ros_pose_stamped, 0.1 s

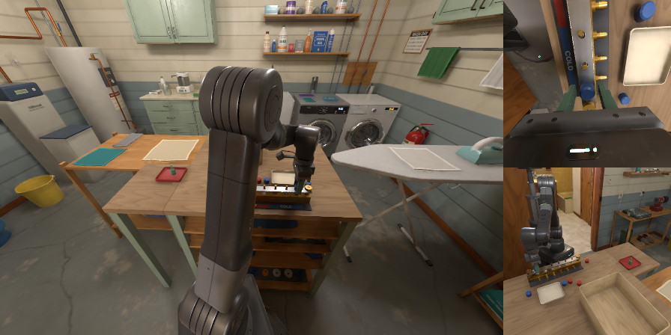R 330 -389 944, 0 0 -100, 92 -40 0, 42. Base. Camera -87 -32 1414, 76 -28 -58, -35 -94 0
pose: {position: {x: 0.3303, y: -0.3892, z: 0.9439}, orientation: {x: -0.836, y: -0.549, z: 0.002, w: 0.001}}
gripper: {position: 0.0419}
base: {forward: 0.0000, left: 0.0000, turn_left: 0.000}

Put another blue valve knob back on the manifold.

pose: {position: {x: 0.3311, y: -0.3894, z: 0.9472}, orientation: {x: -0.836, y: -0.549, z: 0.002, w: 0.001}}
base: {forward: -0.0001, left: -0.0002, turn_left: 0.000}
